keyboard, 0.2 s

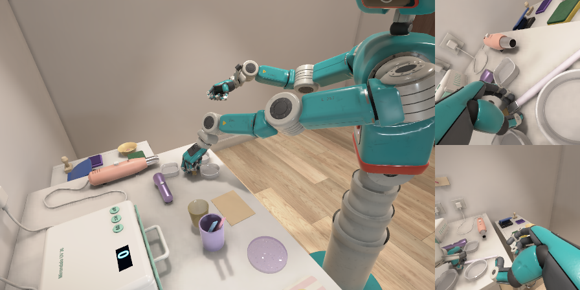R -24 301 774, -30 50 -81, -94 0 35, 13, tips 11 15 72, 11 47 73, 4 29 50, -7 26 44, -14 26 39. L -102 448 599, 0 100 8, 94 -3 34, 19, tips 10 -17 82, 15 -45 83, 4 -46 82, -7 -27 44, -14 -25 39. Camera 459, -3 52 85, 100 6 0

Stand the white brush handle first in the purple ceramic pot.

R> x1 L> r1 s1 e1 x5 thumb 0 -4 0 index -1 4 -1 middle 0 5 0
